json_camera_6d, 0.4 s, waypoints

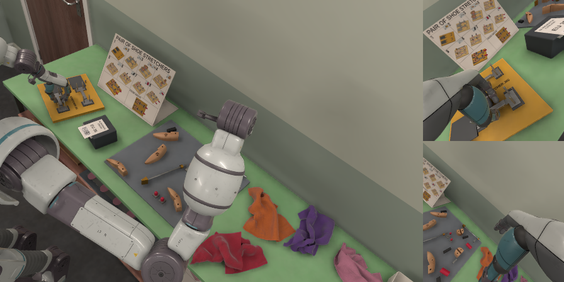R 71 12 1144, -13 66 74, 46 -62 64, 119, tips 21 -14 152, 30 130 154, 6 130 155. L -755 -208 1769, -20 69 69, -85 23 -48, 14, tips 22 -41 153, 33 -75 154, 9 -74 154. Base. Camera 1303, 13 -66 -74
{"right": {"position": [0.071, 0.012, 1.144], "rotation": [-0.879, -0.420, 0.226, 0.460, -0.620, 0.636], "gripper": 0.119, "thumb": [0.021, -0.014, 0.152], "index": [0.030, 0.130, 0.154], "middle": [0.006, 0.130, 0.155]}, "left": {"position": [-0.755, -0.208, 1.769], "rotation": [0.489, 0.683, -0.542, -0.849, 0.230, -0.476], "gripper": 0.014, "thumb": [0.022, -0.041, 0.153], "index": [0.033, -0.075, 0.154], "middle": [0.009, -0.074, 0.154]}, "base": [0.000, 0.000, 0.000]}

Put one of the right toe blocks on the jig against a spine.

{"right": {"position": [0.071, 0.012, 1.144], "rotation": [-0.879, -0.420, 0.226, 0.460, -0.620, 0.636], "gripper": 0.119, "thumb": [0.021, -0.014, 0.152], "index": [0.030, 0.130, 0.154], "middle": [0.006, 0.130, 0.155]}, "left": {"position": [-0.742, -0.273, 1.698], "rotation": [0.488, 0.684, -0.542, -0.850, 0.231, -0.474], "gripper": 0.019, "thumb": [0.022, -0.038, 0.153], "index": [0.033, -0.078, 0.154], "middle": [0.009, -0.078, 0.154]}, "base": [0.000, 0.000, 0.000]}
